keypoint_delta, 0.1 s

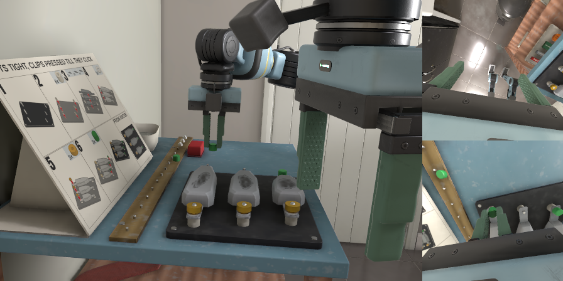R 11 216 811, -1 100 0, 100 1 -9, 17. L 106 121 277, 0 100 0, -16 0 99, 110. Base. Camera 303, 1 25 97, 100 -3 0

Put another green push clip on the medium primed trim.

R540502474519500497485500500 L500500500
